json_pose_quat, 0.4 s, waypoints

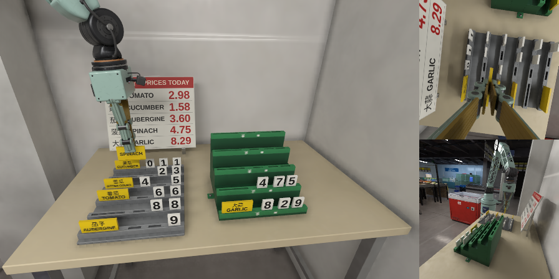R 599 415 155, 7 1 -100, 0 -100 -1, 5. Base. Camera 783 -219 456, 11 90 -41, 99 -12 1
{"arm": {"position": [0.599, 0.415, 0.155], "rotation": [0.004, -0.999, 0.000, -0.033], "gripper": 0.005}, "base": [0.000, 0.000, 0.000]}

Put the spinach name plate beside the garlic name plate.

{"arm": {"position": [0.737, 0.346, 0.154], "rotation": [0.001, -0.999, 0.000, -0.036], "gripper": 0.000}}
